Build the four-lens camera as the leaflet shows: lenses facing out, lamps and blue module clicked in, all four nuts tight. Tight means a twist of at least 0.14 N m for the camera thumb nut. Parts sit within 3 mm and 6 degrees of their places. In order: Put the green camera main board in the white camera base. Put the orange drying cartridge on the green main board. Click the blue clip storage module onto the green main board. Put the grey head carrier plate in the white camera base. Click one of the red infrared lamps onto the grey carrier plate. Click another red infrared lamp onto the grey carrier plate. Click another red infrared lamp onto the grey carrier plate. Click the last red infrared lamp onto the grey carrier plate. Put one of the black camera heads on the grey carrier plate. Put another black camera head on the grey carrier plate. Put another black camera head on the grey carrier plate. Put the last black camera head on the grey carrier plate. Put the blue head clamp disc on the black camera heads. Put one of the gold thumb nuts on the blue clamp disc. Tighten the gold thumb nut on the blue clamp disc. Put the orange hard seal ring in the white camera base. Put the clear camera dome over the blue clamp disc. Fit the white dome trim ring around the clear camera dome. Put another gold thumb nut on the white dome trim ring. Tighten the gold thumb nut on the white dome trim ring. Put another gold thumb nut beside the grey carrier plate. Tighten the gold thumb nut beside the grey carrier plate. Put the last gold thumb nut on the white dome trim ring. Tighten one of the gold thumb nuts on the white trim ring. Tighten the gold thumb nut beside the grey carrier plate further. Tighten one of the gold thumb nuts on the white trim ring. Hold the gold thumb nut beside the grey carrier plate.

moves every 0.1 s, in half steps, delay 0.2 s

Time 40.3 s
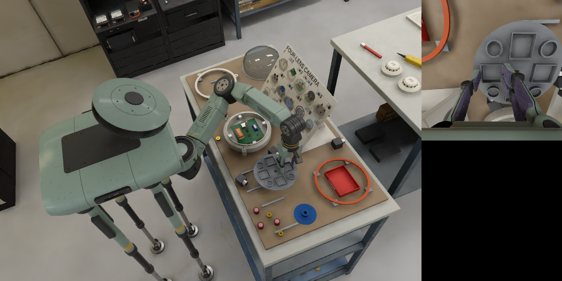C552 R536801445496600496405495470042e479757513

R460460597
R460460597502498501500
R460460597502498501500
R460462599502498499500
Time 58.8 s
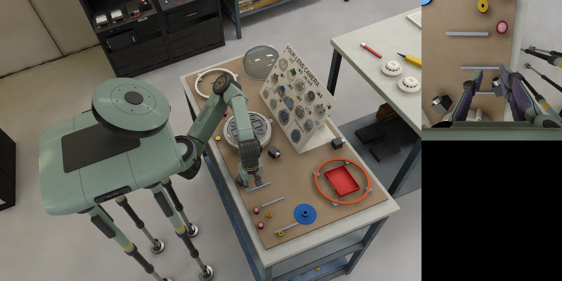C552 R501803418499600501406500466036e483753508

R513506393e577508398
R512508397e570518400
R511510407e552512409
R511514430
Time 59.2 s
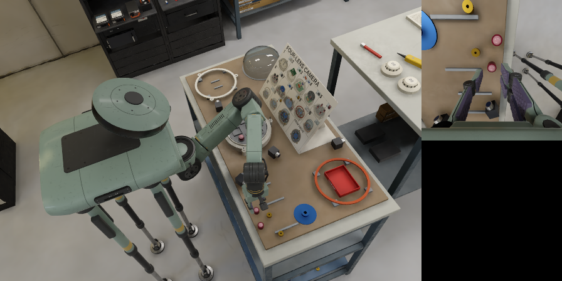C552 R503804393499600501406500466036e506756482

R506520460
R503518484
R503510497498502499500
hold
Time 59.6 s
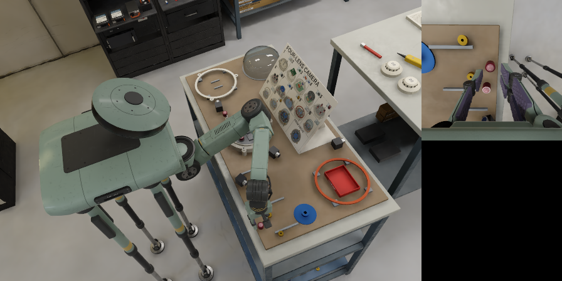C552 R504808383500600501406500466036e510756472

hold
hold
R502514501
R502528501
R502534501
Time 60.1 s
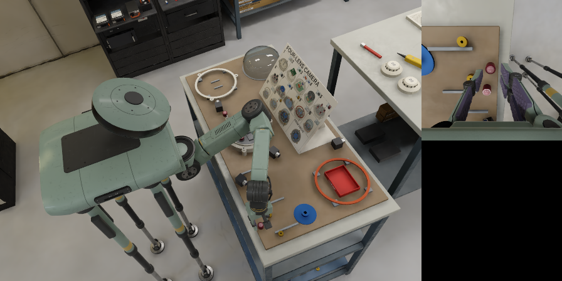C552 R505808383500600500406500467036e511757472

R500528500
R500516500
hold
hold
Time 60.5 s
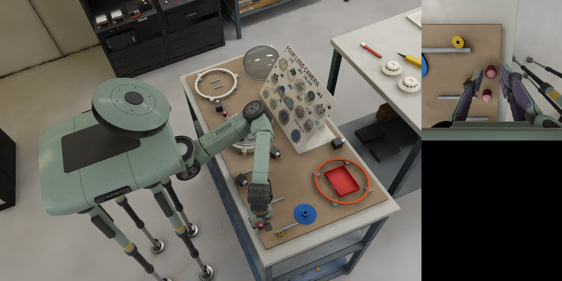C552 R505815383500600500406500467036e512759473

R500500500500500500478
hold
hold
hold
hold
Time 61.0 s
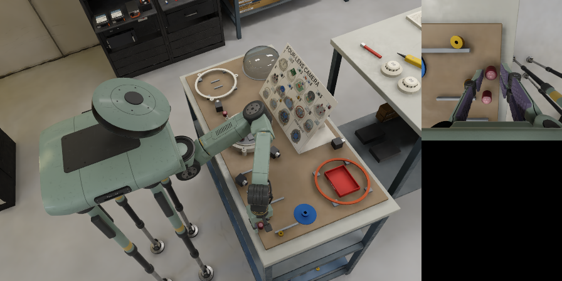C552 R505815383500600500406500467031e512759473

hold
hold
hold
hold
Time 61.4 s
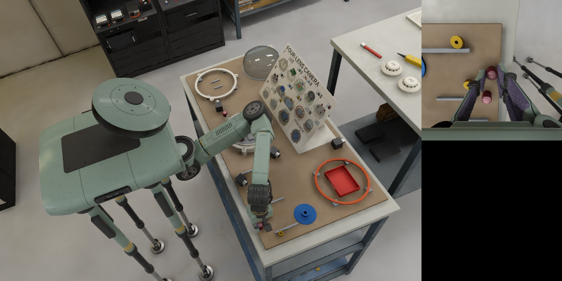C552 R505815383500600500406500467022e512759473

hold
R501480504
R500462513
R502452540
R508454571
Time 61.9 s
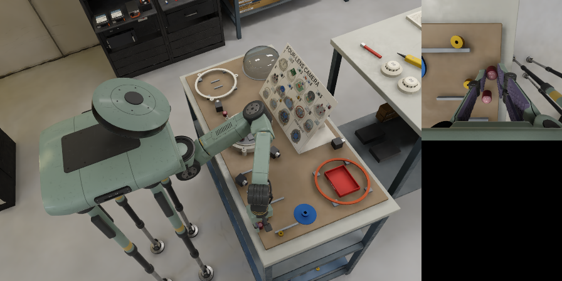C552 R505814383500600500406500467022e511759473

R510464593
R509476603
R509486607
R509490609e446534588
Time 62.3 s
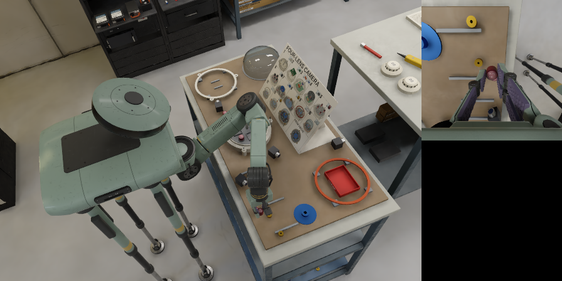C552 R506804396500600499406500467022e505758486

R509492607e430518586
R509492607e418502580
R509492607e404490576
R507492607e403494567
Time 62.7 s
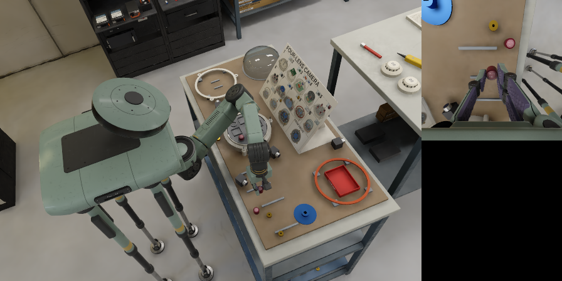C552 R508802418500600499406500467022e492763505

R507492607e399492557
R510490605e404496548
R510490605e405492538
R510492605e410492529
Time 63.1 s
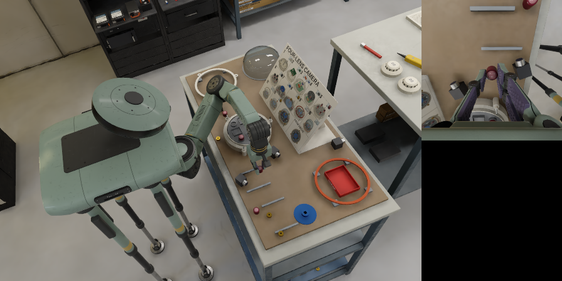C552 R510800441500600499406500467022e472762520

R509492607e420500524
R510492605e422494516
R511492603e432496511
R510494605e438494506
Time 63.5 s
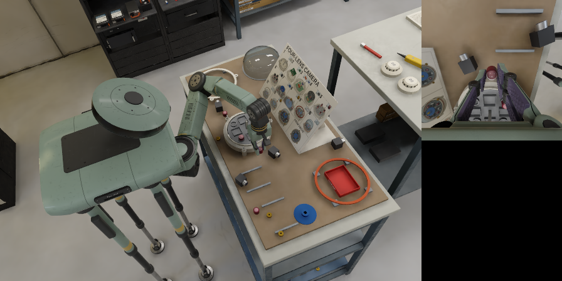C552 R512798464500600499406500467022e452762527

R508502597e445490502
R507512581e460498502
R505520552
R503524524
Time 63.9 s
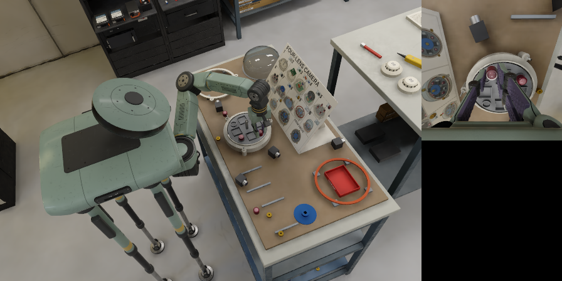C552 R514797485499600499406499467022e439760529

R502516507
hold
hold
hold
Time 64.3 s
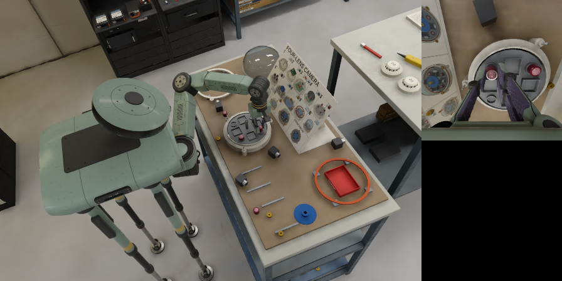C552 R515801493500600500406500467022e436763530

R500504500
R502508501
R502510501
R502510501
R500510500
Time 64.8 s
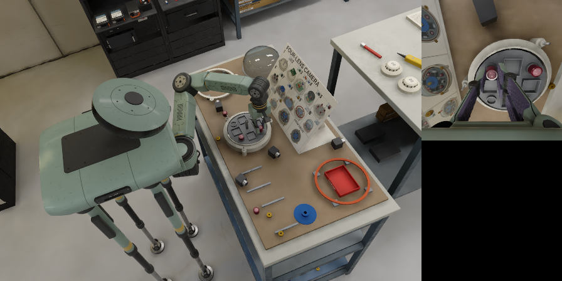C552 R515802493500600500406500467022e436763530

R500510500
R500510500
R500510500
R500506500
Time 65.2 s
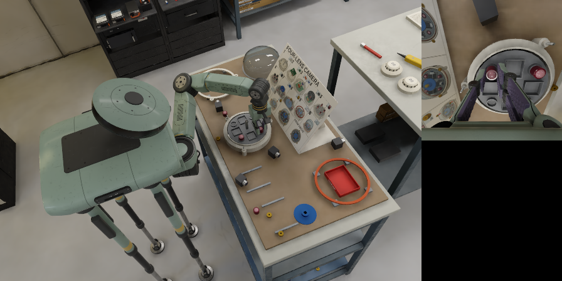C552 R515804493500600500406500467022e436764530

R500500500
hold
hold
hold
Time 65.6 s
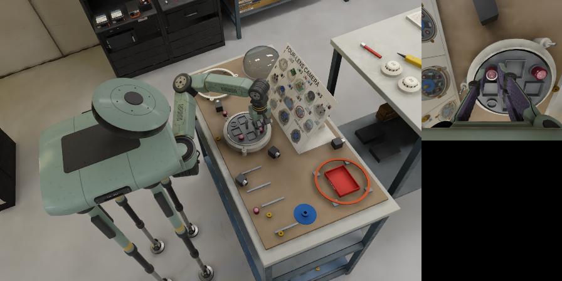C552 R515805493500600500406500467022e436765530

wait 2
R500504500
R500508500
R500512500
R500516500
R500518500
R500520500
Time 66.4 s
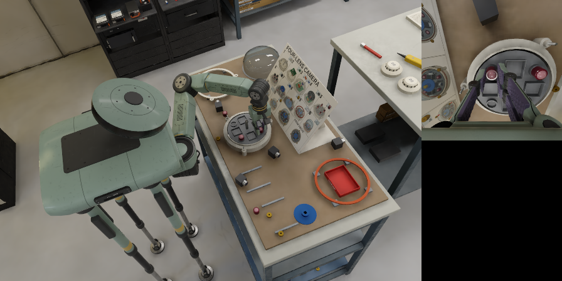C552 R515805493500600500406500467022e436765530

hold
R500518500
R500514500
R500508500
R500504500
R500502500
R500500500
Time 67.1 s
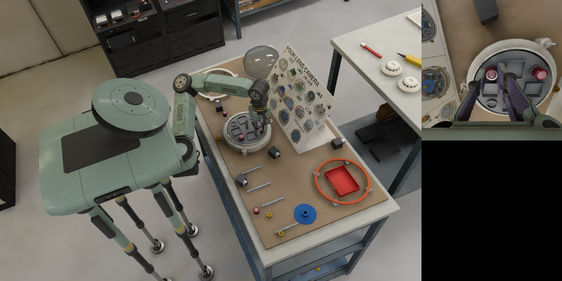C552 R515805493500600500406500467022e436765530

hold
hold
R500500500500498500510
R500500500500500500508
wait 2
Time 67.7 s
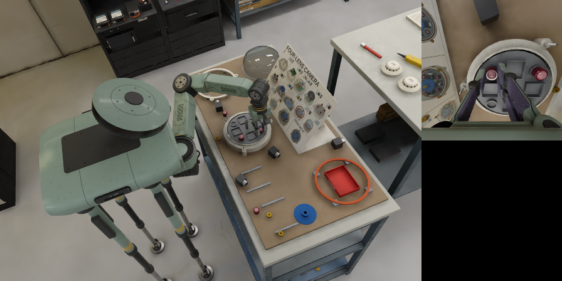C552 R515805493500600500406500467027e435765530

R501490498
R498472491
R495464467
R490474430
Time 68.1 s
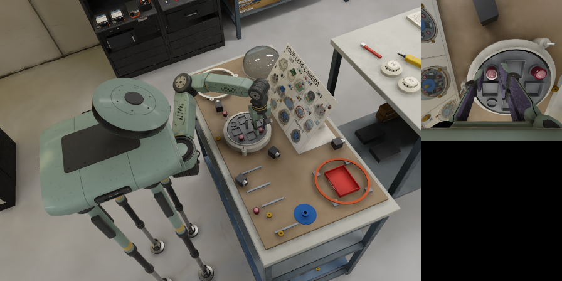C552 R515804492500600500406500467030e436764530

R486490402500500500503
R485502391
R485508391499500502500
R485510391
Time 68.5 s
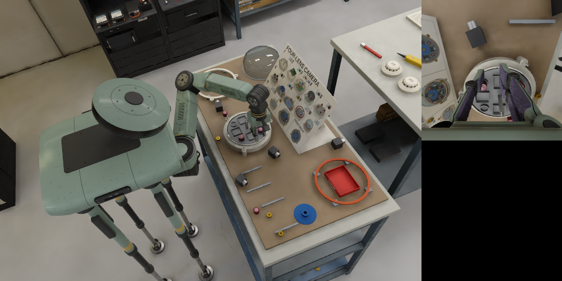C552 R512799474501600501406501467033e442757527

R485510389e569484479
R484508387e590506479
R484508387e596506473
R485510389498500499503e601508464
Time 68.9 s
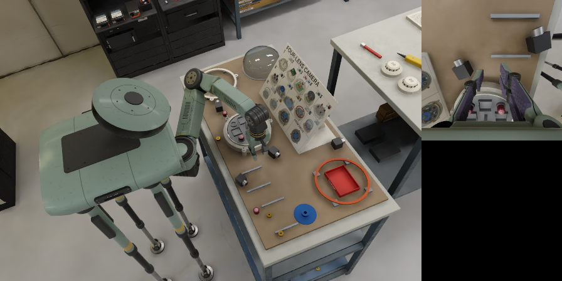C552 R510801453500600501406500467033e451753523

R484510387e600500451
R485510389e603506441
R485510391e609514430
R484510388e606514419
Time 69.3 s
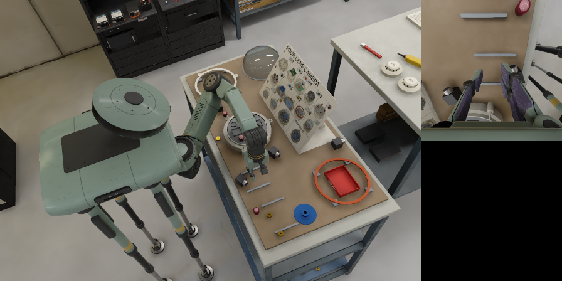C552 R506803427500600501406500467036e478753512

R486508393e592512415
R486508402e580512414
R490514424e556506433
R496522459e527504464
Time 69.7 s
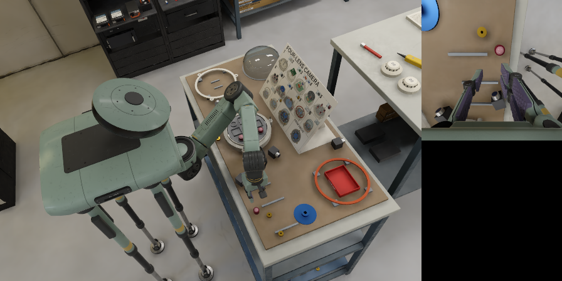C552 R503805405500600501406500467036e498756494

R499520483
hold
hold
hold
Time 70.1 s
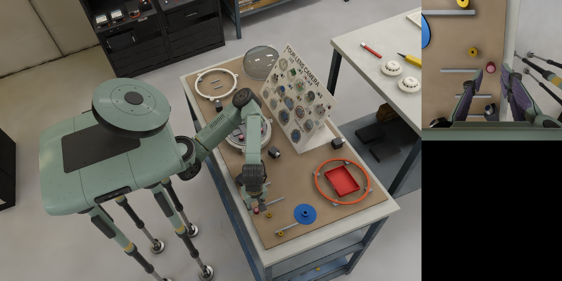C552 R502808399500600500406500467036e502756488

R500514500
R500530500
R502534501
R502526501
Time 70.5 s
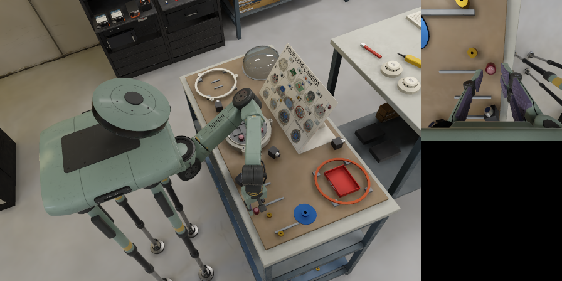C552 R502810399500600500406500467036e502756489

R499516502
hold
hold
R501498498500500500478
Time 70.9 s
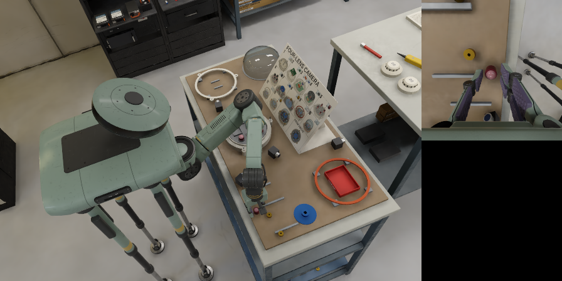C552 R502815399500600500406500467036e503759489

hold
R500500500
hold
hold
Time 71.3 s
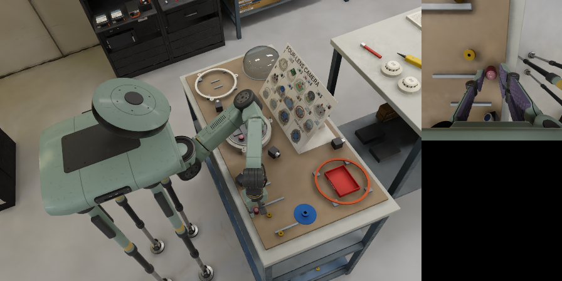C552 R502815399500600500406500467023e503759489

hold
hold
hold
R500500500500500500490
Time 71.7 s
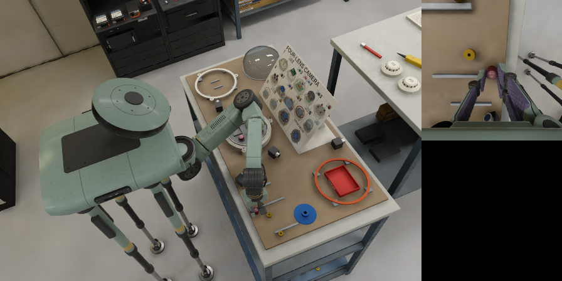C552 R502815399500600500406500467022e503759489

hold
hold
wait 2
R499482504
R498464512
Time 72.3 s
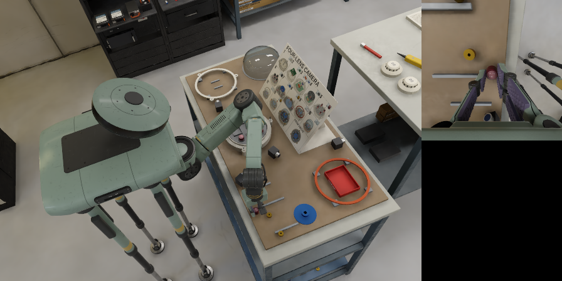C552 R502815399500600500406500467022e503759489

R493458544
R488460576
R483462597
R485464600
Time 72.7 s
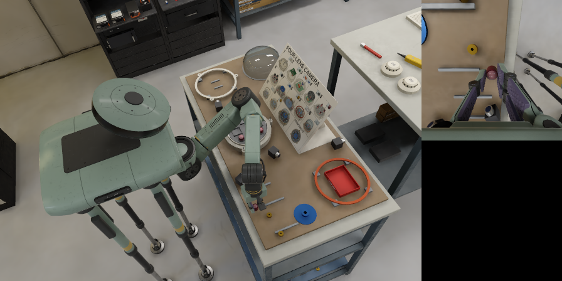C552 R501808405500600500406500467022e497758497

R484470602
R483474606e405512578
R483478606e382494573
R481482603e372490564
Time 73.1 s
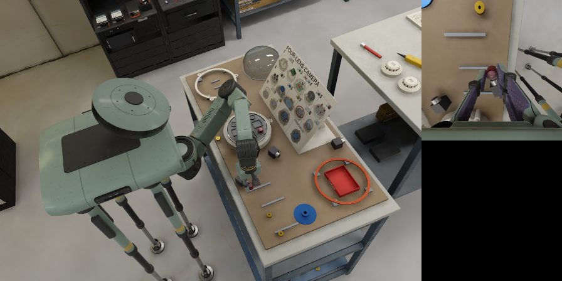C552 R498801423501600499406500467022e486762511

R481484603e369496552
R483484606e366498541
R483484606e360490527
R483484606e364492515
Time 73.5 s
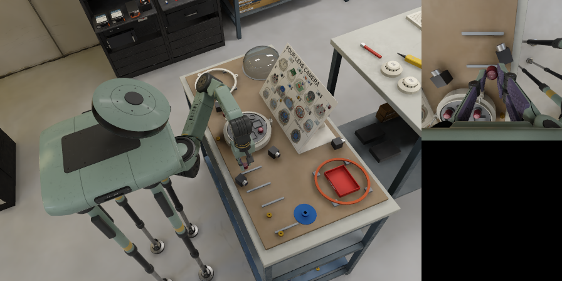C552 R494797445500600499406500467022e459762525

R483486606e367490504
R483490604e377488492
R483496606e386490484
R480500607e399498482
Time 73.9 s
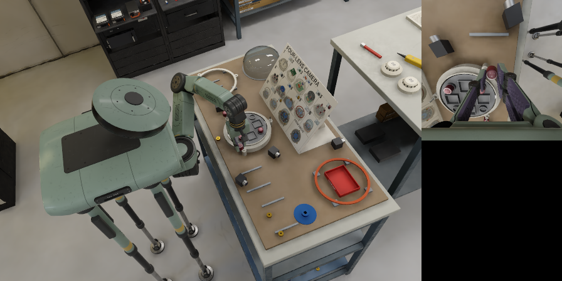C552 R491794468500600499406500467022e430761529

R482508607e409496477
R483516604e427504480
R484522593e441502480
R488524582e455502484
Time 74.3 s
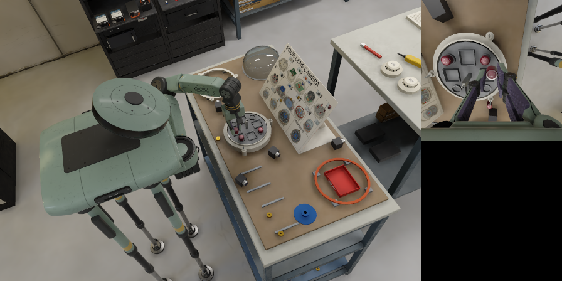C552 R487794490500600499406500467022e408760526

R492524554
R497524524
R500518508
hold
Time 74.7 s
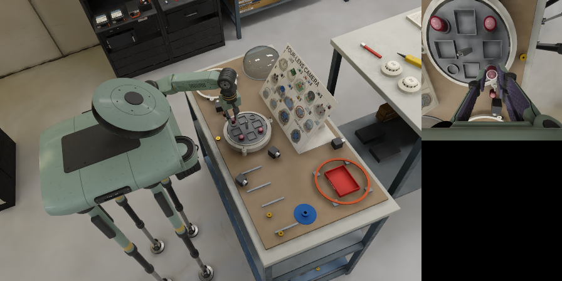C552 R484799506500600499406500467022e399762523

hold
hold
R502502501
R502506501
R502510501
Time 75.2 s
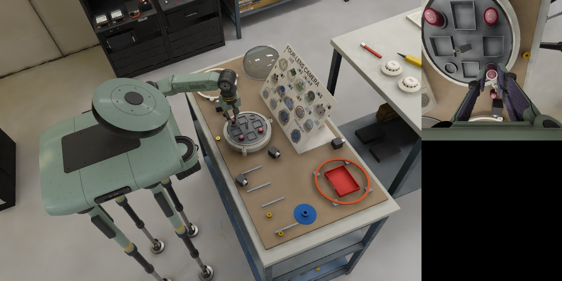C552 R484801507500600500406500467022e398763523

R501510498
R500510500
R500510500
R500510500
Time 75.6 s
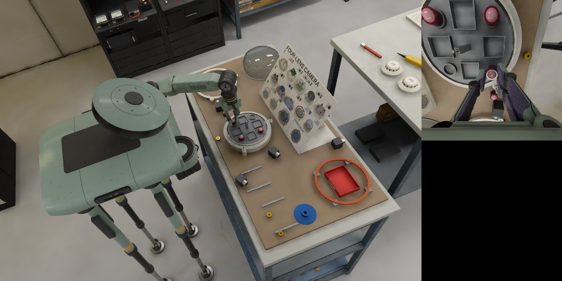C552 R484803507500600500406500467022e398764523

R500510500
R500508500
R500500500
hold
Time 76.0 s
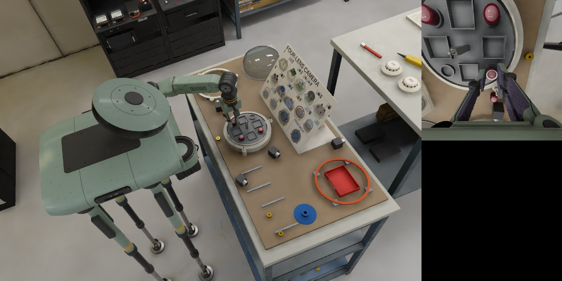C552 R484805507500600500406500467022e398765524

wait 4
R500504500
R500508500
R502512501
R502516501
R502518501
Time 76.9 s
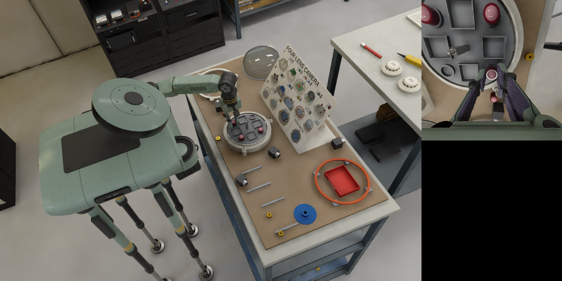C552 R484805507500600500406500467022e398765524

R500518500
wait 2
R500514500
R500508500
R500504500
R500502500
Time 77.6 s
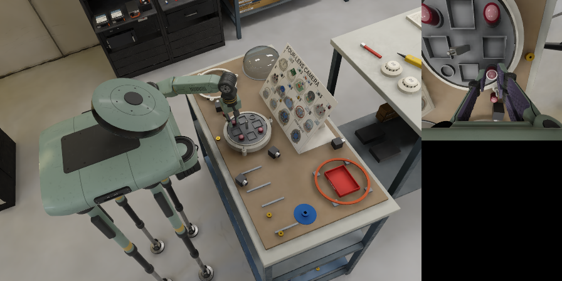C552 R484805507500600500406501467022e398765524

R500500500
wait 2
R500500500500498500510
R500500500500498500508
R500500500500500500500
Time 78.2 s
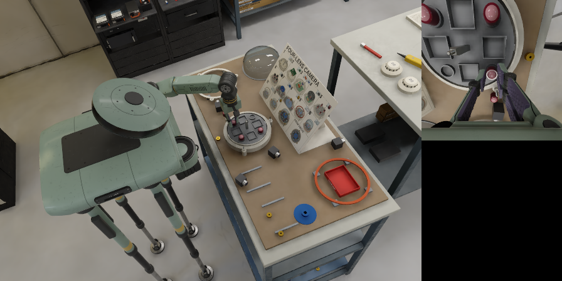C552 R484805507500600500406500467022e398765524

hold
R499492502
R499476504
R491468522500500500504e490486491
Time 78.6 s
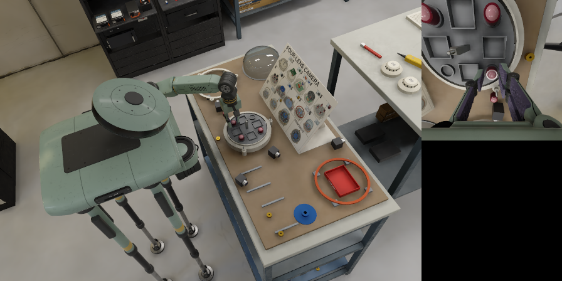C552 R484805507500600500406500466030e398765524

R478470552e470472476
R465486575500500500507e458484473
R460506584e460504480
R466526578e467512486
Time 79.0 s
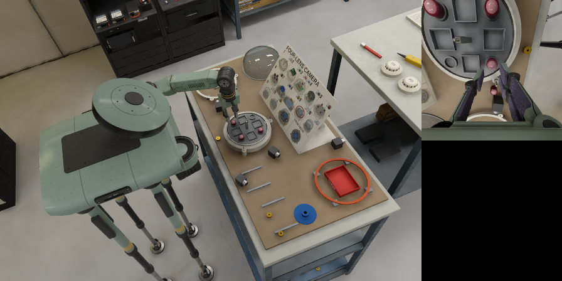C552 R482799512500600500406500466034e395762521

R472538567
R478538544
R489534522
R498524508
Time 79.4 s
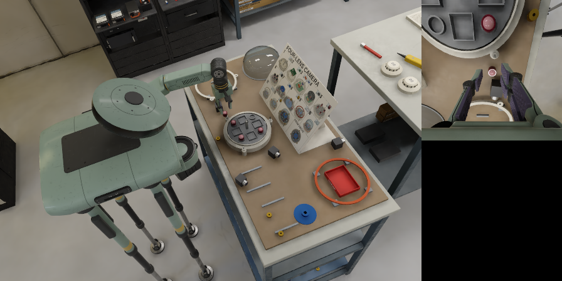C552 R475803529500600500406500466037e388764518

R499510502
R500502500499500502500
hold
hold
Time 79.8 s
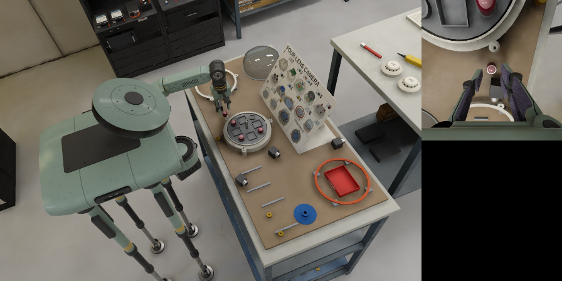C552 R474808531500600500406500466037e386767518

R500514500
R498528499
R498532499
R500528500
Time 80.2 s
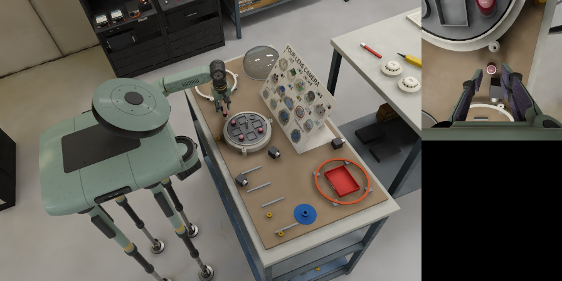C552 R474809531500600500406500467037e387767519

R501516498
hold
R500500500
R500500500500500500477
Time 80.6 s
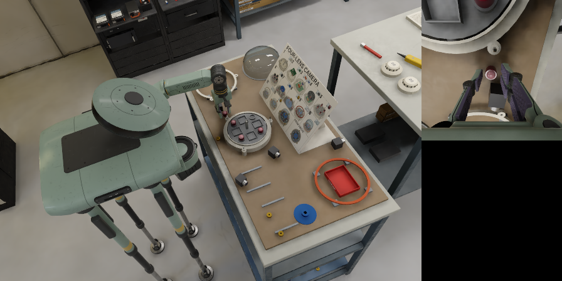C552 R474815531500600500406500466037e386770519

hold
R500500500
hold
hold
